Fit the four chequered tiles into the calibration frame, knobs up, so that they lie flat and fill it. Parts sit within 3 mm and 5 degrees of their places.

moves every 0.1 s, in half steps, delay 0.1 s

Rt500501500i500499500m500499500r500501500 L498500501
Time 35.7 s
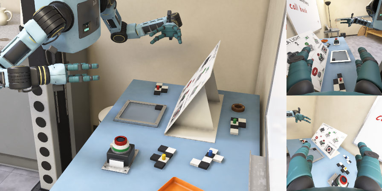C526 R463619530589507544544468416112t519434631i519566631m481566631r481434631e370636565 L531631661478511403403511523112t519566631i519434631m481434631r481566631e471646731

R506504500497500497500t500512500i500488500m500488500r500512500 L500492506
R518512497492498495500 L504480516
R541528495481494488500t500511500i500489500m500489500r500511500 L510462533
R567544490468492484500t500510499i500490499m500490499r500510499 L515444552
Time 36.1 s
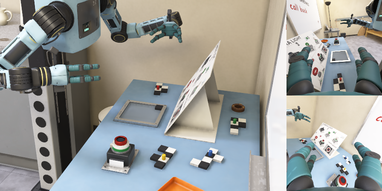C526 R465620530589506545544465417095t519445631i519556632m481556632r481444632e370637564 L531629662478511403403511523112t519566631i519434631m481434631r481566631e472645731

R591556485455490483500t500511500i500490500m500490500r500510500 L518438559
R609564483446488486500t500511500i500489500m500489500r500511500 L516444554
R614566481439486491500t500512500i500489500m500489500r500511500e566512415 L512460538
R616566480435484497500t500512500i500489500m500489500r500511500e567498406
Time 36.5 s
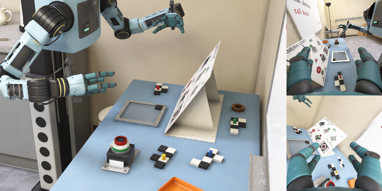C526 R479629528587509549544442431072t519457631i519545631m481545631r481455631e379642557 L534620671478511403403510523112t519566631i519434631m481434631r481566631e475642734

R613562477430482503500t500512500i500489500m500489500r500511500e568484402 L502490510
R612558475427482506500t500511500i500489500m500489500r500511500e572474400
R610552474425482511500t500505500i500489500m500489500r500511500e573462400
R608548474424484514500t500504500i500495500m500495500r500505500e574450402
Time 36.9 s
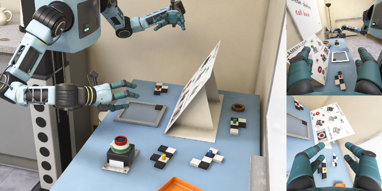C526 R498640525581528551550422462046t519471631i519533632m481533632r481467632e391641541 L535619673478511403403511523112t519566631i519434631m481434631r481566631e476640735

R603546472421484517500t500502500i500495500m500495500r500505500
R595546469420484519500t500509498i500489497m500489497r500511497
R583546465416484521500t500502499i500497499m500497499r500503499
R573548460413484524500t500499500
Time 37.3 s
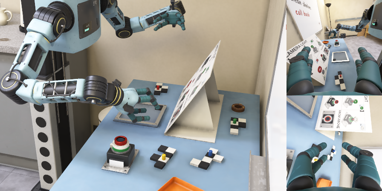C526 R515649521572555542559419503031t519476631i519524631m481524631r481476631e403633526 L535619673478511403403511523112t519566631i519434631m481434631r481566631e476641735

R559552459412484527500i500503501m500503501r500497501
R548556458413484530500t500498501
R537564461415486536500
R529570463417488542500
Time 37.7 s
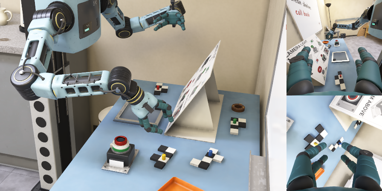C526 R525659514559579517567440543036t519474631i519526631m481526631r481474631e416625518 L535619673478511403403511523112t519566631i519434631m481434631r481566631e476641735

R522570468420490543500
R515566471426492543500
R511554479439494536500
R507540485453498528500
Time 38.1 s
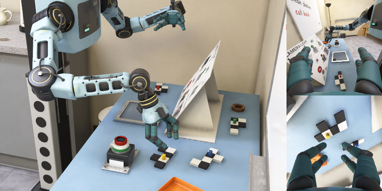C526 R528671508539591484573480565036t519474631i519526631m481526631r481474631e429626519 L535619673478511403403511523112t519566631i519434631m481434631r481566631e476641735

R504526492468498518500
hold
hold
hold
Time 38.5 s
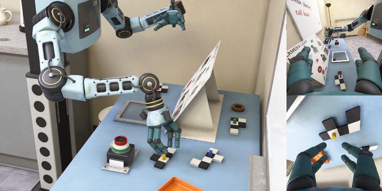C526 R529675506530590468573499568036t519474631i519526631m481526631r481474631e436627522 L535619673478511403403511523112t519566631i519434631m481434631r481566631e476641735

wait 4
R497498499 L496498500
R496498500
hold
hold
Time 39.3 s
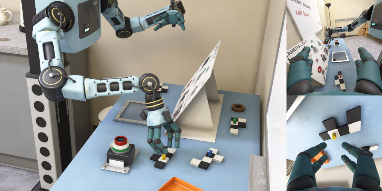C526 R529675506530590468573500568036t519474631i519526631m481526631r481474631e436627522 L535619673478511403403511523112t519566631i519434631m481434631r481566631e476641735

hold
R498502501t500502500i500499500m500499500r500501500
R500520500500502500500t500506500i500495500m500495500r500505500
R499538498
R497546499t500506500i500495500m500495500r500505500
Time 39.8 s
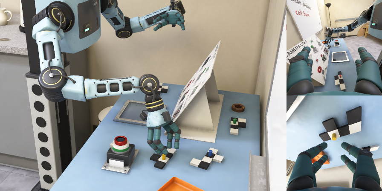C526 R529677506530590468574500568030t519477631i519524631m481524631r481476631e436628522 L534619673478511403403511523112t519566631i519434631m481434631r481566631e476641735

R497542499t500506500i500495500m500495500r500505500
Rt500506500i500495500m500495500r500505500
R498512501t500506500i500495500m500495500r500505500
Rt500506500i500495500m500495500r500505500
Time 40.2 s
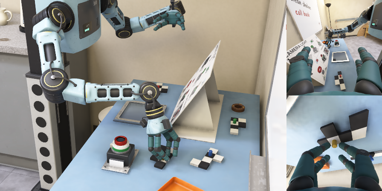C526 R529683505529590468574500567017t519484631i519518631m481518631r481482631e436630523 L535618673478511403403511523112t519566631i519434631m481434631r481566631e476641735

Rt500506500i500495500m500495500r500505500
R498500501t500506500i500495500m500495500r500505500
Rt500501500i500499500m500495500r500505500
Rt500500499i500500499m500495500r500505500
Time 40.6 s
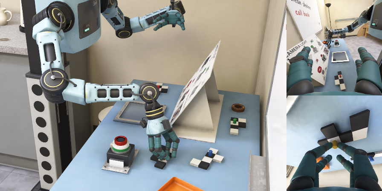C526 R529683506530590468574500567010t519489632i519515632m481513631r481487631e436630523 L534618673478511403403511524112t519566631i519434631m481434631r481566631e476641735

Ri500500499m500495500r500505500
Rm500495500r500505500
Rm500495500r500505500
Rt500506498i500491497m500492496r500508496
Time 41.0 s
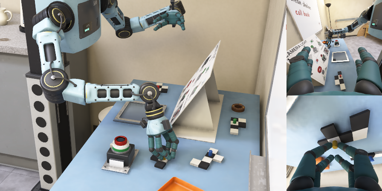C526 R529683506530590468574500567011t519488631i519516631m481507631r481493631e436630523 L535619673478511403403511524112t519566631i519434631m481434631r481566631e476641735

Rt500513494i500480491m500483490r500517490
Rt500519490i500471485m500474483r500526483
Rm500476484r500524484
hold
R498490501
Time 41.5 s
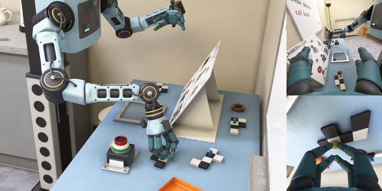C526 R529683506530590468574500567007t519491630i519514630m481505630r481495630e436630523 L535619673478511403403511524112t519566631i519434631m481434631r481566631e476641735

R499476503r500524485
R494454513
R488430537
R477422569
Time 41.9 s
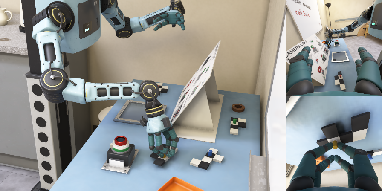C526 R529680506530590468574500567006t519491630i519514630m481505630r481495630e436629523 L535619673478511403403510524112t519566631i519434631m481434631r481566631e476641735

R461432607500498500500
R455456636501494502500
R455482654501492502500
R463502663501488502500
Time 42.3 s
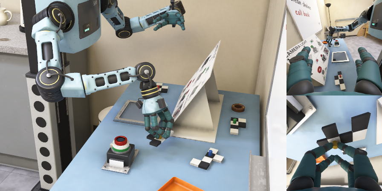C526 R524670520530590468573500568006t519491630i519514630m481505630r481495630e433628521 L534618673478511403403511524112t519566631i519434631m481434631r481566631e476641735

R473514666501486502500
R484518668503482501500
R497516668502478499500
R505514661502476499500
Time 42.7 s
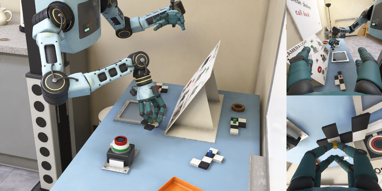C526 R519671546532590470568500573006t519491630i519514631m481505630r481495630e436634526 L535619673478511403403511524112t519566631i519434631m481434631r481566631e476641735

R508512647502478499500
R507518621502484499500
R504528584502490499500
R501530549
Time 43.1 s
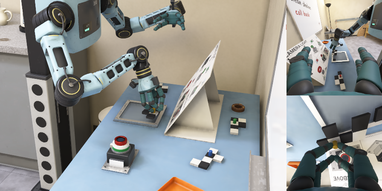C526 R521673571536590474559500581006t519491630i519514631m481505630r481495630e444640536 L535619673478511403403511524112t519566631i519434631m481434631r481566631e476641735

R498522522t500516493i500472485
hold
hold
hold
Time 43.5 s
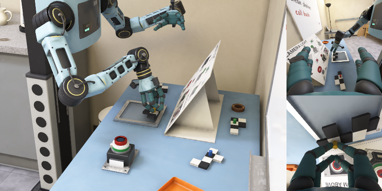C526 R521677577536590475557500582006t519491630i519514631m481505630r481495630e446642540 L535619673478511403403511524112t519566631i519434631m481434631r481566631e476641735

hold
R499502496507490502500
R500504494513482501500
R500504494513482501500
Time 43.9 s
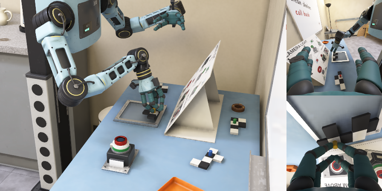C526 R521678577536590477555498583006t519491630i519514631m481505630r481495630e445642539 L535619673478511403403511523112t519566631i519434631m481434631r481566631e476641735

hold
hold
hold
hold
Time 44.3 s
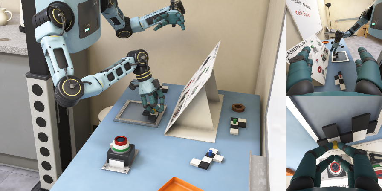C526 R521678577537591484550495587006t519491630i519514631m481505630r481495630e443641537 L535619673478511403403511523112t519566631i519434631m481434631r481566631e476641735

hold
R496502500
R496506500
R496508500
R497508499
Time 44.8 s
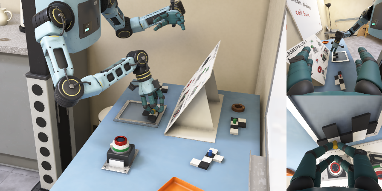C526 R521679577537591484550495587006t519491630i519514631m481505630r481495630e443641537 L535619673478511403403511524112t519566631i519434631m481434631r481566631e476641735

R497508499
R497510499
R497512499
R498512501
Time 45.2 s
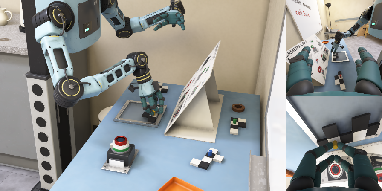C526 R521681577537592484550495587006t519491630i519514631m481505630r481495630e442642537 L535619673478511403403511524112t519566631i519434631m481434631r481566631e476641735

R500510500
R500510500500500500500
hold
hold
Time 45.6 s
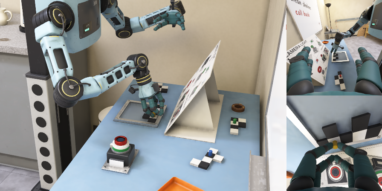C526 R521682577537592484550495587006t519491630i519514631m481505630r481495630e442642537 L535619673478511403403511523112t519566631i519434631m481434631r481566631e476641735

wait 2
Rt500508496i500485493m500487493r500513493
R497498499t500499500i500500501m500501500r500501500
Rt500498500i500502500m500502500r500498500
R498494501t500496500i500504500m500504500r500496500
R500480504t500490500i500510499m500512500r500487500
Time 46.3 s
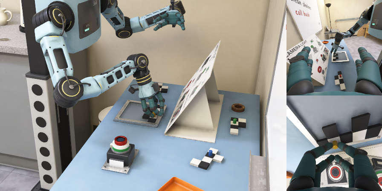C526 R521682577537592484550495587011t519489630i519516631m481508630r481493630e442642537 L535619673478511403403511523112t519566631i519434631m481434631r481566631e476641735

R499462515500498500500t500483500i500516499m500517500r500482500
R502450546500488500500t500487501i500510500m500515501r500484501
R504446578500476500500t500493501i500503501m500510501
R507452604497456499500
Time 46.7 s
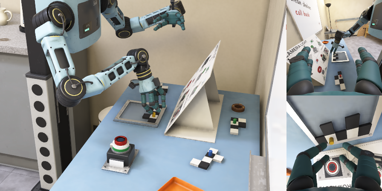C526 R521677581537592485547495588038t519474631i519528631m481522631r481477631e444642538 L535619673478511403403511523112t519566631i519434631m481434631r481566631e476641735

R509462614497438499500i500498500
R509472616497424499500
R508478612499416498500r500499500
R507484609499412498500
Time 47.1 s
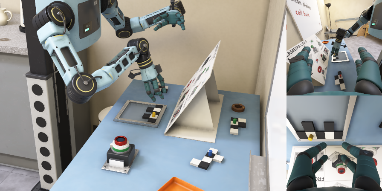C526 R523671599541591497515497599036t519474631i519526631m481525631r481475631e453641544 L535619673478511403403511523112t519566631i519434631m481434631r481566631e476641735

R503490606499410498500
R503494604499408496500
R503496604500408496500
R500500603501408497500
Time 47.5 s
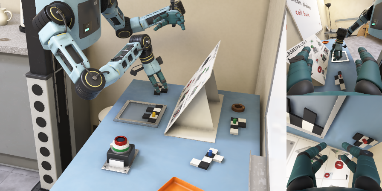C526 R524669617538591516466498594036t519474631i519526631m481525631r481474631e460639547 L535619673478511403403511523112t519566631i519434631m481434631r481566631e476641735

R499504601501408497500
R499506601503408497500
R499510599503410497500
R499512594503418497500
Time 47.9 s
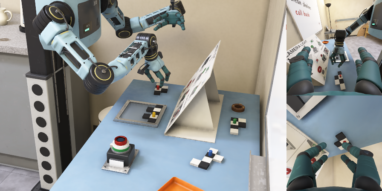C526 R524670634527591532424499565036t519474631i519526631m481525631r481474631e467636553 L535619673478511403403511523112t519566631i519434631m481434631r481566631e476641735

R497516584503428497500
R499522566503450497500
R499528548503470497500
R499522526
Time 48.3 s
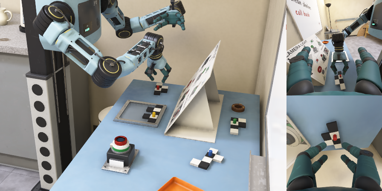C526 R524673648514590541406499533036t519474631i519526631m481525631r481474631e473633562 L535619673478511403403511523112t519566631i519434631m481434631r481566631e476641735

R498512511
R497504503
R498500501500500500500
hold
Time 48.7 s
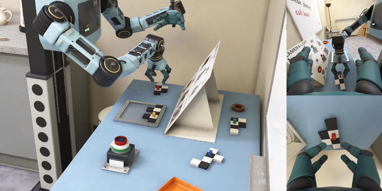C526 R524675650513590542404500530036t519474631i519526631m481525631r481474631e473634564 L535619673478511403403511524112t519566631i519434631m481434631r481566631e476641735

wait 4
R497498497
hold
hold
hold
R500520500t500506500i500495500m500494500r500505500
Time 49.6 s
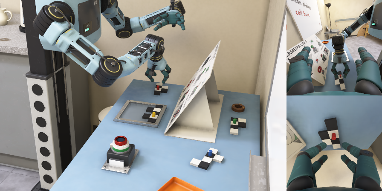C526 R524675650513590542404500530036t519474631i519526631m481525631r481474631e473633565 L535619673478511403403511523112t519566631i519434631m481434631r481566631e476641735

R500538500
R500544500t500506500r500505500
R499538498t500506500i500496500m500494500r500505500
R497524499t500506500i500496500m500494500r500505500
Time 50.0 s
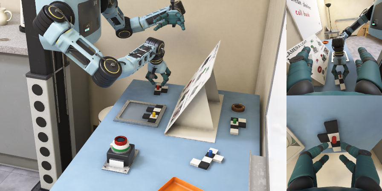C526 R524680650513590542404500530026t519479631i519522631m481520631r481478631e472635565 L535619673478511403403511523112t519566631i519434631m481434631r481566631e476641735

R497514499t500506500i500496500m500494500r500505500
Rt500506500i500496500m500494500r500505500
Rt500506500i500496500m500494500r500505500
Rt500506500i500496500m500494500r500505500
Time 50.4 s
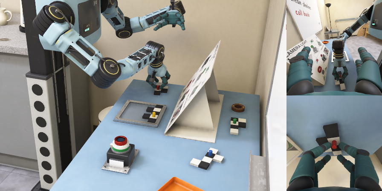C526 R525683650513590542404500530015t519486631i519518631m481514631r481483631e472636566 L535619673478511403403511523112t519566631i519434631m481434631r481566631e476641735

R497498499t500506500i500496501m500494500r500505500
Rt500501499i500501500m500494499r500505500
Rt500500499m500495500r500505500
Ri500500499r500505500
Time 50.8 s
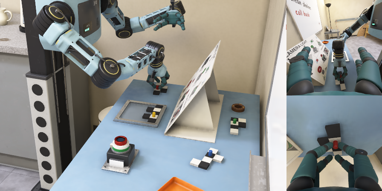C526 R525683650513590542404500530010t519490632i519517632m481508631r481489631e472636566 L535619673478511403403511523112t519566631i519434631m481434631r481566631e476641735

Rr500505500
Rt500504499i500494499m500495498r500505498
Rt500511495i500483494m500484491r500515492
Rt500517491i500474487m500475484r500524485
Rt500518490i500472485m500473482r500526483
